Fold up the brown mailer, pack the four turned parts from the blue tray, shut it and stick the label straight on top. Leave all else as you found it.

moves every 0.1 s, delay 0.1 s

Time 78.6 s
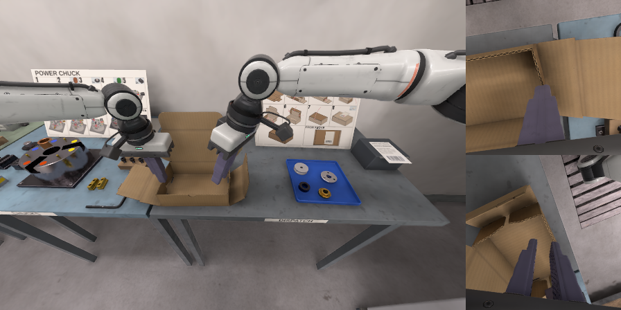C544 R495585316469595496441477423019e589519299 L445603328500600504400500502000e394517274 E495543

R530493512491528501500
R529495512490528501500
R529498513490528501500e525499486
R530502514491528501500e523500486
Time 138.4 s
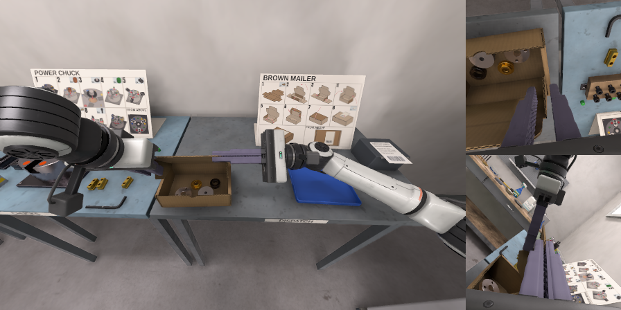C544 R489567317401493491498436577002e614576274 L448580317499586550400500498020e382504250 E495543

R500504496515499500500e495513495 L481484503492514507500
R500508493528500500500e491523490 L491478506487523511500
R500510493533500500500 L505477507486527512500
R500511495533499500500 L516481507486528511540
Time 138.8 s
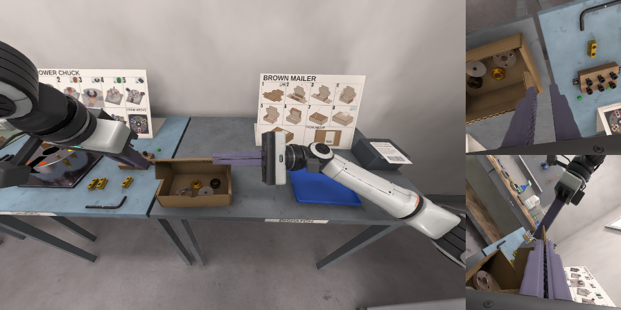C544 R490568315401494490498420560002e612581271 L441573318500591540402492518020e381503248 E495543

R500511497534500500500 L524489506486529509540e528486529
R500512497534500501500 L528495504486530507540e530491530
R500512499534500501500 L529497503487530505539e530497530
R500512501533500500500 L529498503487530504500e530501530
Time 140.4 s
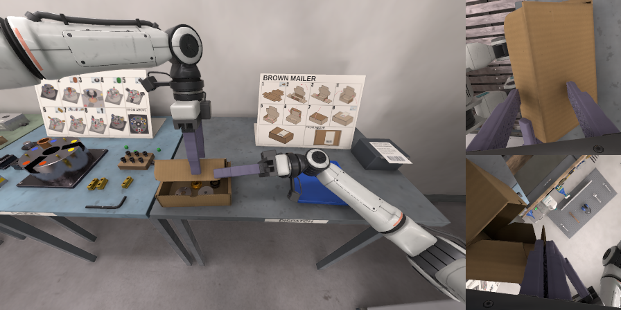C544 R490581315401506490502421439002e605592266 L478581323501598480497520598069e422512286 E495543

hold
hold
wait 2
R500500501500500500510
hold
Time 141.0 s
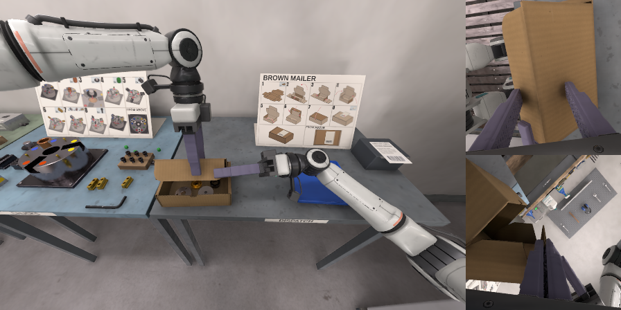C544 R490581315401506490502421439002e605592267 L478582323501598480497520598064e422511286 E495543

hold
hold
hold
L500502501
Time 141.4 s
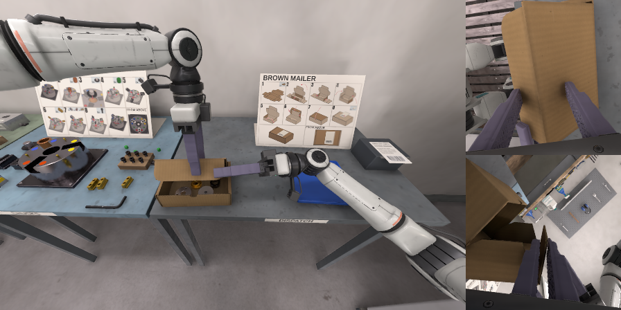C544 R490581315401506490502421439012e605592267 L478582323501598480497520598064e422511286 E495543

R500500500
R500499498
R501497498
R506497499
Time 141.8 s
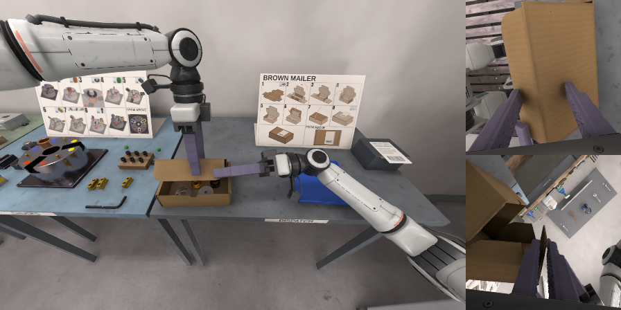C544 R490580315401506490502421439012e606591267 L478582323501598480497520598064e422512286 E495543

R514498501
R524499502
R530501508499501499500
R526506525493502492500
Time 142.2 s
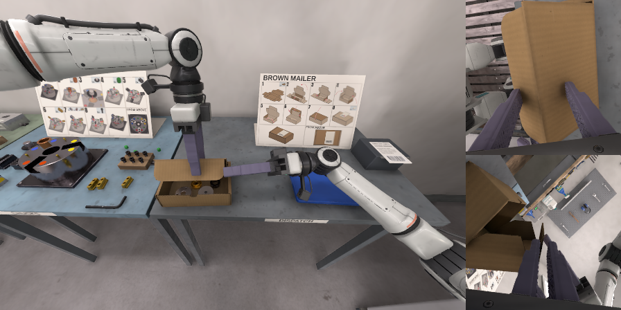C544 R498580315401506490501421439012e609590264 L478582323501598480497520598064e422512286 E495543

R517511542487502485500
R508513550485504483500
R502514551486505483500e484475539
R499515551486506483500e479473539
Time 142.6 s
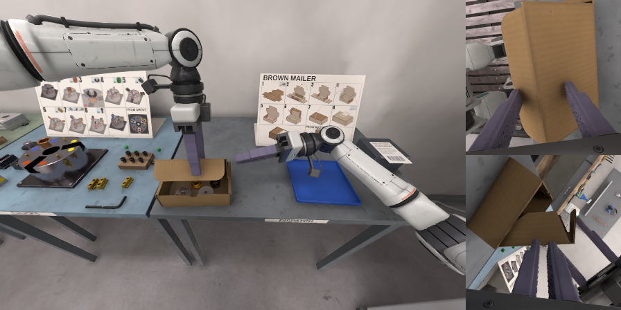C544 R504585336404528492478412458012e607579278 L478582323501598480497520598064e422512286 E495543

R495516549486508483500
R483520539487509482500
R471524527487510482500
R462526513488511483500
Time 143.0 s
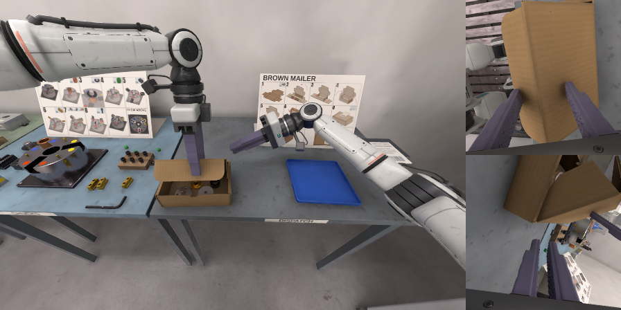C544 R499592353413548494454414478012e597571290 L478582323501598480497520598064e422512286 E495543

R456527501489511485500
R454527494493508490500
R457525490497504494500
R470518486
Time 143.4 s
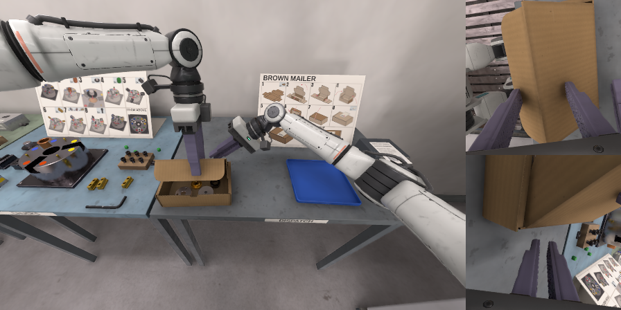C544 R478605352423564497436423497012e579569298 L478582323501598480497520598065e422512286 E495543

R483510484500501500500 L500502502502500500495
R493504488 L500504502505500500500
R498502493e504499500 L500505501509500500500
L500506501511500500495
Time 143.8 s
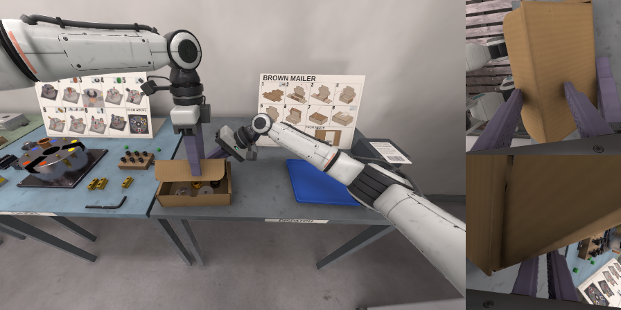C544 R473608347423564498436423498012e580570297 L478583323501599486497514599060e419510285 E495543

L500506501511500500495
L500506501511500500495
L500506501511500500495
L500507500510500501495
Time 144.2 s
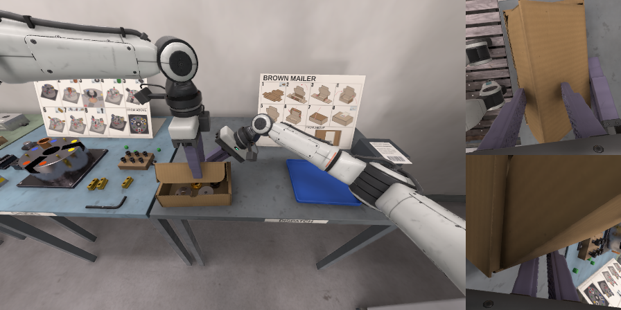C544 R473608347423564498436423498012e580570297 L478585323501600503497497600051e414508282 E495543

L500507500510500501495e494492493
L500508499510500500500e494492493
L500508498510500500500
L500508498510500500500
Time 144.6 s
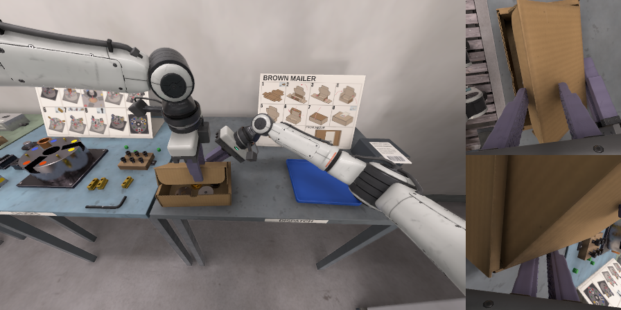C544 R473608347423564498436423497012e580570298 L478588322500598519497481598046e412504279 E495543

L499509498511500501500
L499511498513500501500
L499513497515500501500
L499514497514500500500
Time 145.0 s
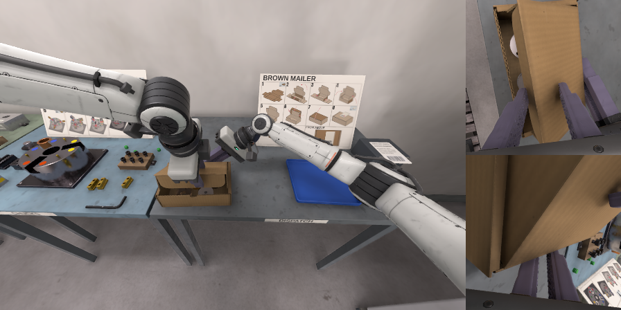C544 R473608347423564498436423498012e580570297 L478591321499594535497465594046e411503278 E495543

R504498501499500500518 L499512497510500500516
R519486511 L499509495498500500500e503500501
R535473520 L499507493487500500500
R544468518 L500506492483500500500
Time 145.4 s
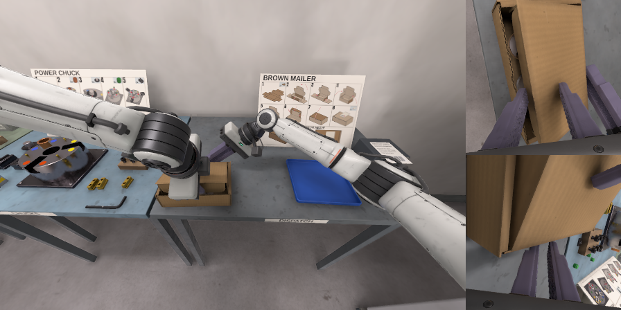C544 R481602352423564498436423498030e583567298 L478595318499592538497462592062e412502278 E495543

R547470511502499499500 L500505494483500500504
R549471508509497499500 L500507494485500500500
R549473506516495499500 L501507495487500499500
R551477501521494498500e543491479 L501507495487500500500
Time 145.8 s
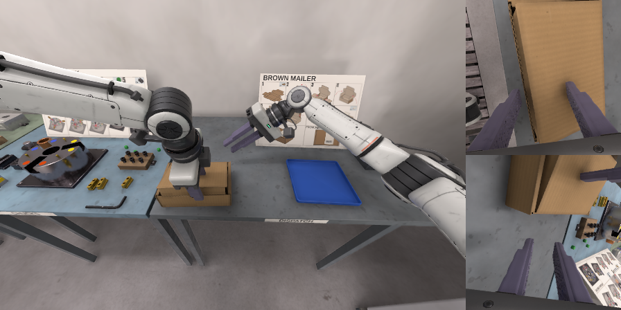C544 R500590355424565502435425489030e593563296 L478597316500598520497480598067e411505279 E495543

R554483497524493497500e547492472 L500507496487500500500
R556491492525492496500 L500509497485500500500
R555497488525492494500 L500511498484500499500
R555499487524493493500 L500508499490500499500
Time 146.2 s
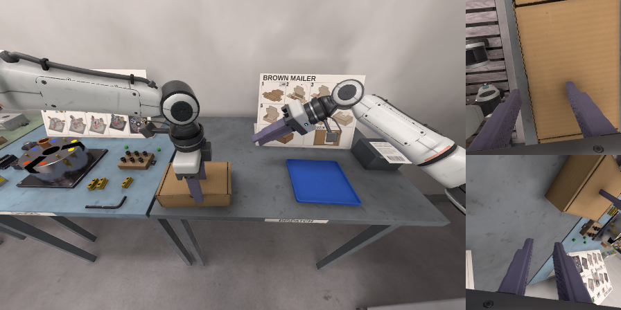C544 R528584352427565521434442452030e618559279 L478599316500600496497504600066e414513284 E495543

R555498487523493493500 L499502499496500500514
R555499487523492492500 L495486501e499491496
R555499487523492490500 L487469505500500500500
R556498487523493489500 L475467511
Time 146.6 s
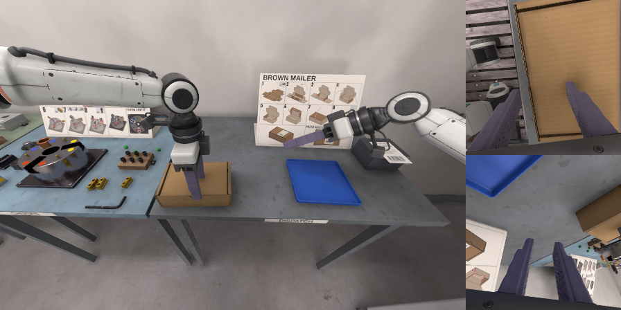C544 R550583347431564535435468431030e631555262 L477595316500600494497506600066e414512283 E495543

R556498487522493489500 L465476516501501500500
R555499487522493488500 L461483519502501500500
R556498487522493486500e505451454 L459485520e481497487
R557498487522494485500 L459484519502500501500
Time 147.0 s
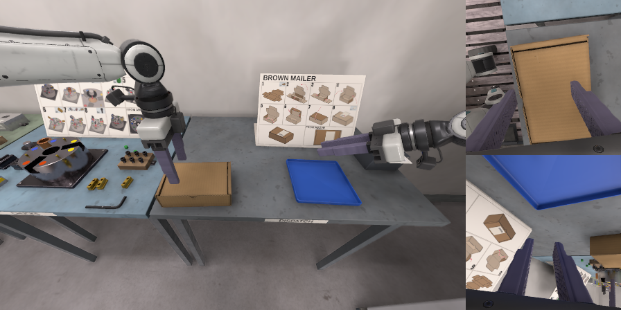C544 R578582340440561552442511419030e640532234 L459584324501600497497503600080e403509276 E495543

R557498487521494485500 L462485518
R556499486520494484500 L469489515502500501500
R556498487520494483500 L478493511
R556498487519495482500e497512467 L489496506
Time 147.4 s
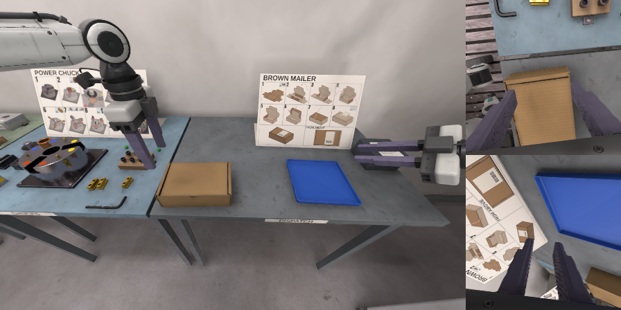C544 R600581335447556564453545423030e639525221 L446579330501600499497501600080e398509273 E495543

R556499487519495481500e497526466
R556500487518496481500e496530470
R555500487517496480500e496531477
R555501489516497479500e495534483 Le500500500
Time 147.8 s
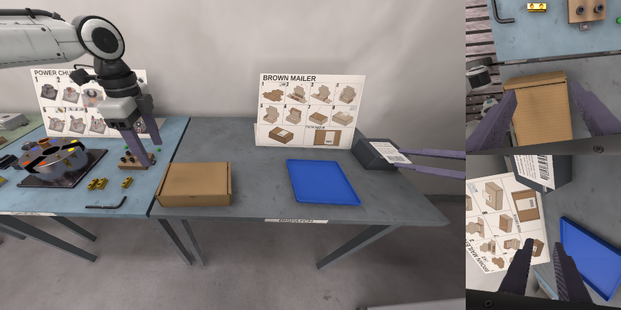C544 R625581329458549576476575439030e637534207 L444578331500600499497501600080e397509273 E495543

R551505493515498481500e495537490 L500500500
R532512504510499486500e498531502
R513516512505499492500e501519510
R503510510e501509507
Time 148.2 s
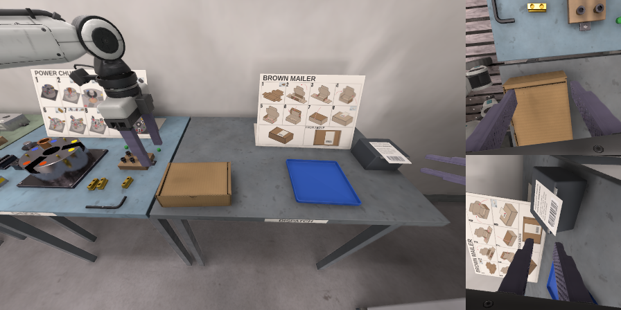C544 R643586329466543584499589454030e636551204 L444578331500600499497501600080e397509273 E495543

hold
R500500500500501499500
hold
R500499500500500500500 L500500500
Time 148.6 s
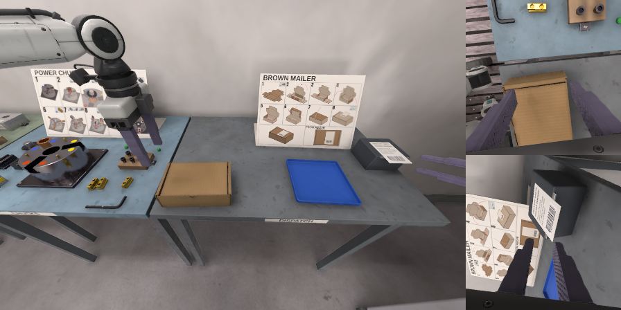C544 R644586330467543584500589455030e636551205 L444578331500600499497501600080e398509273 E495543

hold
hold
R503511506504500500500e498516504
R505521513507501500500e496532510
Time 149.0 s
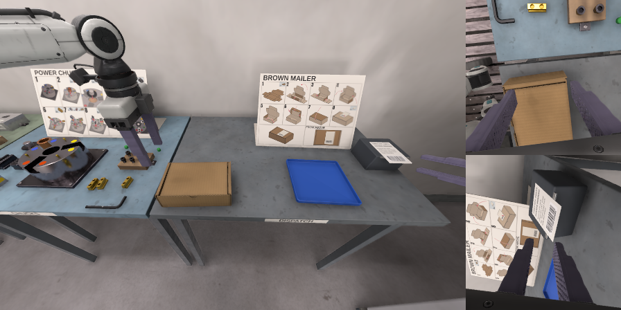C544 R644588331467541585500590457030e636554205 L444578331500600499497501600080e398509273 E495543

R504522519506501500500e496532515
R502517522504500500500e498524520
R501509519e500514519
R500503514e501505513
